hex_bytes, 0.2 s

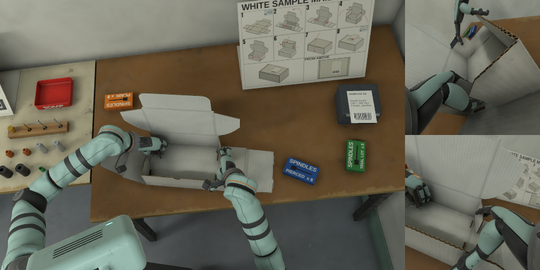R -63 1129 419, -48 87 9, 22 3 97, 81, tips 12 -24 95, 20 100 97, 1 106 96. L -251 1173 506, 5 99 11, -97 8 -24, 2, tips 14 -33 103, 18 -48 106, 5 -47 104. Base. Camera 1189, -8 90 43, 100 9 0

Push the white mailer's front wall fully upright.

80080080080080080000080C7FA80480080080080D7E680D80382475F7EE8207E4B827F48A48017FA76F7F280077880D800800800
